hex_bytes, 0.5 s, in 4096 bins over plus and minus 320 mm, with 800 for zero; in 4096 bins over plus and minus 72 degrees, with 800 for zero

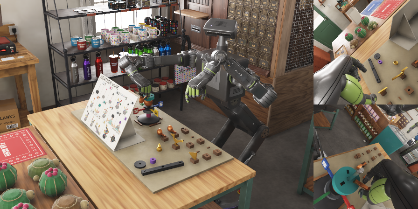R -68 825 1861, 4 100 -6, 86 -7 -50, 6, tips 15 32 125, 15 62 126, 7 44 74, -10 40 64, -22 40 58. L 181 694 1536, 0 100 1, 91 0 41, 39, tips 15 -9 124, 15 -84 126, 6 -44 74, -10 -40 66, -21 -39 60. Base. Camera 1008, 0 42 91, 100 0 0

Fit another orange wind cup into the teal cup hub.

7F083469E8047FC869E758017F98007FD8078008008008008008008098057FF809800800800800800800972800800800800800800800800800800800800800800800800800800
